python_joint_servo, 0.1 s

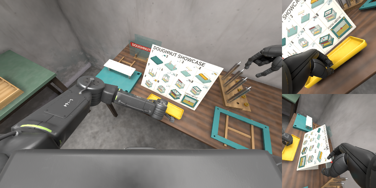R joints 113 101 -91 119 101 -74 -6, 392 -408 389, 0 0 -100, 91 42 0, 18, tips 12 18 105, 13 61 106, 5 36 62, -8 33 55, -18 33 50. L joints 64 2 -112 96 21 -67 89, 388 -135 50, 0 0 -100, -88 47 0, 0, tips 13 -35 104, 21 -45 105, 8 -46 105, -8 -34 53, -18 -33 48. Torso joints 792. Base. Head 0 58. Camera 121 -3 668, 52 0 -85, 0 -100 0
right.servo_j([1.971, 1.770, -1.590, 2.071, 1.755, -1.289, -0.108])
right.gripper.move(0.018)
right.move_thumb(0.012, 0.018, 0.105)
right.move_index(0.013, 0.061, 0.106)
right.move_middle(0.005, 0.036, 0.062)
right.move_ring(-0.008, 0.033, 0.055)
right.move_little(-0.018, 0.033, 0.050)
left.servo_j([1.119, 0.042, -1.947, 1.669, 0.366, -1.167, 1.552])
left.gripper.move(0.000)
left.move_thumb(0.013, -0.035, 0.104)
left.move_index(0.021, -0.045, 0.105)
left.move_middle(0.008, -0.046, 0.105)
left.move_ring(-0.008, -0.034, 0.053)
left.move_little(-0.018, -0.033, 0.048)
torso.move(0.792)
base.move(0.000, 0.000, 0.000)
head.move(0.000, 1.018)

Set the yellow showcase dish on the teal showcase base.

right.servo_j([1.971, 1.769, -1.589, 2.073, 1.754, -1.289, -0.106])
right.move_index(0.013, 0.060, 0.106)
right.move_little(-0.018, 0.033, 0.049)
left.servo_j([1.204, 0.171, -1.913, 1.804, 0.425, -1.167, 1.506])
left.move_thumb(0.015, -0.055, 0.094)
left.move_index(0.017, -0.033, 0.100)
left.move_middle(0.004, -0.034, 0.099)
left.move_ring(-0.008, -0.034, 0.051)
left.move_little(-0.017, -0.033, 0.047)
